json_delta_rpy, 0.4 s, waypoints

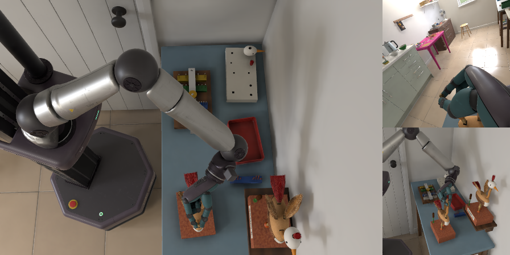R 564 -127 1103, 34 -79 -52, -91 -41 2, 0, tips 16 38 123, 16 54 125, 7 45 62, -10 42 56, -22 42 51. Base. Camera 569 -197 2178, -10 29 -95, 95 32 0

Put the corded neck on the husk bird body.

{"arm": {"position": {"x": -0.4, "y": -0.5, "z": -3.4}, "grip": 0.01, "thumb": {"thumb_x": 2.9, "thumb_y": 29.1, "thumb_z": -14.5}, "index": {"index_x": 7.0, "index_y": -31.5, "index_z": -18.5}, "middle": {"middle_x": 0.0, "middle_y": 0.0, "middle_z": -0.2}, "ring": {"ring_x": -0.1, "ring_y": 0.2, "ring_z": -0.1}, "little": {"little_x": 0.4, "little_y": 0.0, "little_z": -0.1}}}
